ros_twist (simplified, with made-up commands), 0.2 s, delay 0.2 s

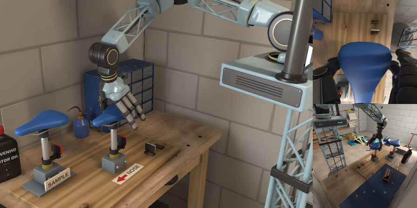R 517 415 252, 9 -29 -95, -96 -27 -2, 109, tips 0 -71 176, 30 95 177, 0 62 178, -30 99 175. Camera -491 1113 801, 69 -62 -38, -66 -75 3

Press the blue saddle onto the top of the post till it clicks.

twist: {linear: {x: -0.002, y: 0.007, z: -0.010}, angular: {x: 0.00, y: 0.00, z: 0.00}}
gripper: {position: 0.097}
thumb: {thumb_x: 0.000, thumb_y: -0.145, thumb_z: 0.001}
index: {index_x: 0.000, index_y: 0.000, index_z: 0.000}
middle: {middle_x: 0.000, middle_y: 0.202, middle_z: 0.035}
ring: {ring_x: 0.000, ring_y: 0.000, ring_z: 0.000}
